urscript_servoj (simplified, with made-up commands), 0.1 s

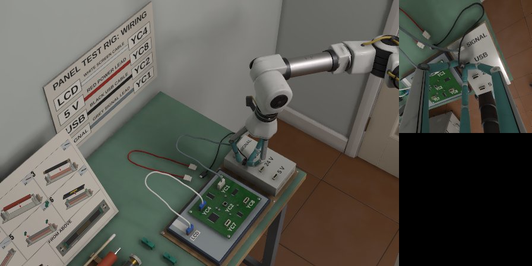R joints 66 55 -67 106 -105 88 27, 506 -200 71, 12 7 -99, -93 -34 -14, 12, tips 0 -27 200, 5 3 199, -5 1 198. Torso joints 390. Base. Camera 172 761 1437, 29 -56 -78, -89 -46 0
servoj([1.1545, 0.9626, -1.1722, 1.8463, -1.8404, 1.5323, 0.4649])
rq_move(237)
set_thumb([0.000, -0.027, 0.200])
set_index([0.005, 0.003, 0.199])
set_middle([-0.005, 0.001, 0.198])
set_torso([0.390])
set_base([0.000, 0.000, 0.0000])

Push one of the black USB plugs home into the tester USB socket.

servoj([1.1569, 0.9585, -1.1719, 1.8416, -1.8413, 1.5339, 0.4648])
rq_move(241)
set_index([0.003, 0.002, 0.198])
set_middle([-0.003, 0.001, 0.198])
set_base([0.000, 0.000, 0.0001])
